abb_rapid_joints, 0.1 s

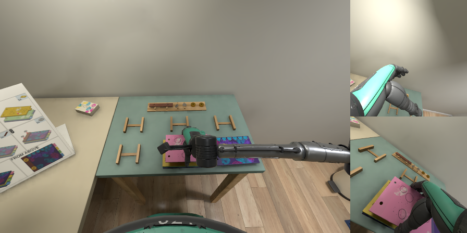R joints 58 42 -94 125 14 -78 92, 369 -43 49, 2 7 -100, 100 3 2, 96, tips 16 -15 122, 22 112 122, 4 109 124, -12 111 119, -27 99 105. L joints 73 38 -29 121 62 -91 107, 465 58 530, 24 -82 -51, -92 -35 14, 96, tips 15 12 123, 21 -106 124, 4 -106 125, -13 -107 122, -28 -104 102. Torso joints 332. Base. Head 0 48. Camera 98 -1 564, 64 0 -77, 0 -100 0
T_ROB_R: MoveAbsJ [57.6,42.2,-94.1,125.0,14.1,-77.9,92.4], vmax, fine, tool0;
T_ROB_R: g_MoveTo 96.0;
T_ROB_R: Set_thumb [16.3,-15.0,121.6];
T_ROB_R: Set_index [21.6,111.9,121.6];
T_ROB_R: Set_middle [4.1,108.9,124.3];
T_ROB_R: Set_ring [-12.1,110.5,119.5];
T_ROB_R: Set_little [-27.2,99.1,105.0];
T_ROB_L: MoveAbsJ [73.0,38.1,-28.8,121.5,61.7,-90.7,107.0], vmax, fine, tool0;
T_ROB_L: g_MoveTo 96.0;
T_ROB_L: Set_thumb [15.0,12.0,123.1];
T_ROB_L: Set_index [21.1,-105.6,124.2];
T_ROB_L: Set_middle [4.0,-106.2,125.3];
T_ROB_L: Set_ring [-12.6,-106.9,121.5];
T_ROB_L: Set_little [-28.1,-104.4,102.2];
Set_torso [332.4];
Set_base [0.0,0.0,0.0];
Set_head [-0.1,47.8];

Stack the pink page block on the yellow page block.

T_ROB_R: MoveAbsJ [57.1,40.0,-93.9,123.9,13.7,-79.1,92.8], vmax, fine, tool0;
T_ROB_R: g_MoveTo 95.2;
T_ROB_R: Set_thumb [13.5,-4.7,123.7];
T_ROB_R: Set_index [21.2,98.8,126.1];
T_ROB_R: Set_middle [4.7,102.3,125.3];
T_ROB_R: Set_ring [-12.1,105.4,121.4];
T_ROB_R: Set_little [-27.8,101.5,103.5];
T_ROB_L: MoveAbsJ [73.1,38.0,-28.8,121.5,61.7,-90.7,107.0], vmax, fine, tool0;
Set_base [0.0,-0.1,0.0];
Set_head [-0.3,47.7];
